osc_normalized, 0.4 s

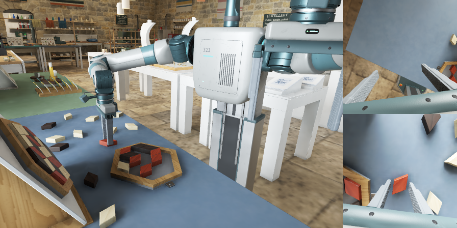R 464 -311 27, 0 0 -100, -31 -95 0, 53. L 507 380 316, 0 0 -100, 40 -92 0, 128. Base. Camera 956 476 458, -71 -62 -33, -66 75 2

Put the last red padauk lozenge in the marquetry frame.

[-0.002, 0.003, -0.005, 0.000, 0.000, 0.000, 0.46, 0.000, 0.000, 0.000, 0.000, 0.000, 0.000, -1.00, 0.000, 0.000, 0.000]
